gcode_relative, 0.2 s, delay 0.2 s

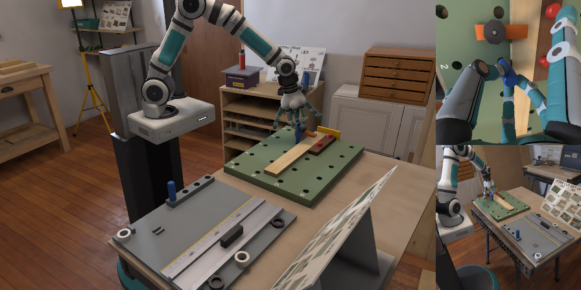R 493 369 974, 20 16 -97, 64 -76 1, 17, tips 0 -15 146, 94 -30 144, 10 14 147, -9 13 146, -95 -31 143. Base. Camera 1155 -700 1523, -65 60 -46, 70 72 -5

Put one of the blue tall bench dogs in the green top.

G91 G1 X0.3 Y0.5 Z-5.8 A0.0 B0.0 C0.0 S1.6
